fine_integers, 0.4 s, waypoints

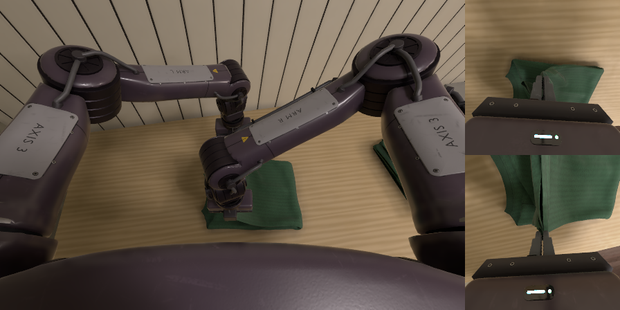R 288 0 153, 0 -5 -100, 0 -100 5, 3. L 532 -9 152, 0 -5 -100, -1 -100 5, 3. Base. Head 0 58. Camera 126 0 737, 53 0 -85, 0 -100 0
28843,0,15288,30888,-14,-18,326,53175,-879,15246,30893,-105,1,307,0,0,0,-25,10119

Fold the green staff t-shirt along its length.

28875,141,15042,30875,-17,-20,244,52773,-748,15054,30890,587,-1,39,0,23,0,-50,10109
